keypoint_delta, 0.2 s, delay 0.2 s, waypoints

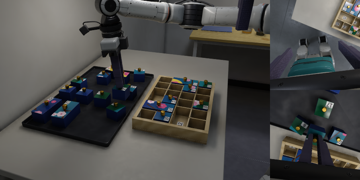R -53 377 747, 12 99 -2, 15 0 99, 13. L 236 122 440, 0 100 0, -19 0 98, 128. Base. Camera 484, 0 48 88, 100 1 0

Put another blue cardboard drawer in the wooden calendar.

R566460473503501513499501488 L500500500 B500500500
